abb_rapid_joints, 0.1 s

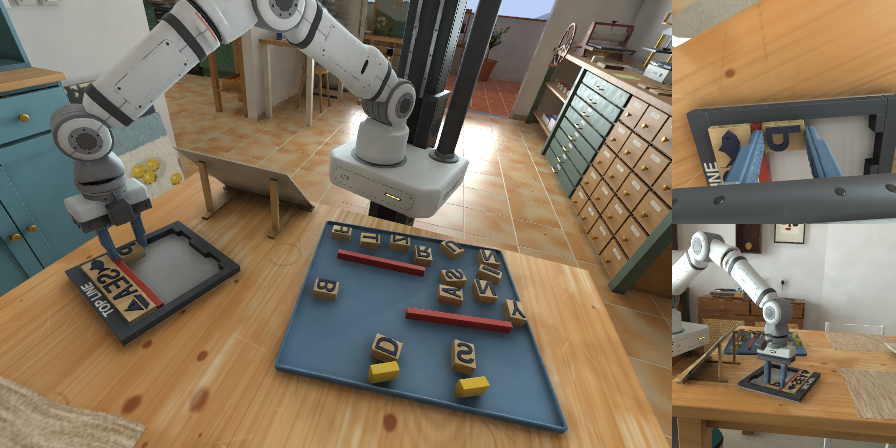R joints 16 54 72 0 54 76, 704 -184 35, 1 0 -100, -100 3 -1, 41. Torso joints 422. Base. Camera 865 386 460, -68 -43 -59, -58 81 8
MoveAbsJ [15.8,53.7,71.9,-0.1,53.9,76.2], vmax, fine, tool0;
g_MoveTo 40.7;
Set_torso [421.6];
Set_base [0.0,0.0,0.0];

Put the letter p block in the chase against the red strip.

MoveAbsJ [15.9,53.9,71.6,-0.1,54.0,76.1], vmax, fine, tool0;
g_MoveTo 30.8;
